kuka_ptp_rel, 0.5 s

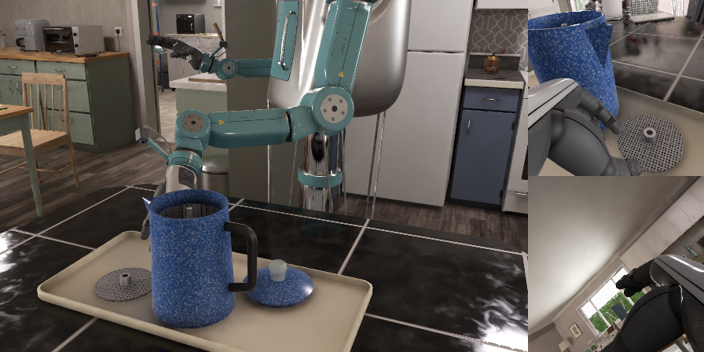R joints -23 25 5 115 38 18 63, 421 -305 323, 77 62 14, 54 -76 35, 96, tips 15 -12 123, 21 106 124, 4 106 125. L joints 10 13 2 80 -34 -72 124, 465 476 65, 56 17 -81, 30 -95 0, 21, tips 15 -21 125, 16 -72 126, 7 -43 74. Torso joints 547. Base. Camera 427 1252 448, -19 -92 -34, -98 20 0

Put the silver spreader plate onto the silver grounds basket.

R: PTP_REL {A1 -0.06, A2 0.72, A3 -0.62, A4 -0.32, A5 1.78, A6 0.93, A7 -1.50}
L: PTP_REL {A1 -0.19, A2 0.19, A3 0.21, A4 2.26, A5 0.55, A6 -1.56, A7 -1.27}
SET_torso({t1 -10.6})
